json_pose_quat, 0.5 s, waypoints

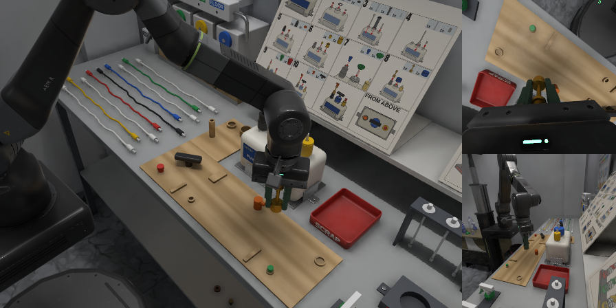R 445 -443 885, 0 0 -100, -53 85 -1, 25. Base. Camera -50 -762 1510, 56 52 -65, 69 -73 1
{"arm": {"position": [0.445, -0.443, 0.885], "rotation": [0.001, -0.273, 0.962, -0.003], "gripper": 0.025}, "base": [0.000, 0.000, 0.000]}

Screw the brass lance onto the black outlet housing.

{"arm": {"position": [0.517, -0.368, 0.946], "rotation": [0.002, -0.616, 0.787, 0.001], "gripper": 0.019}}
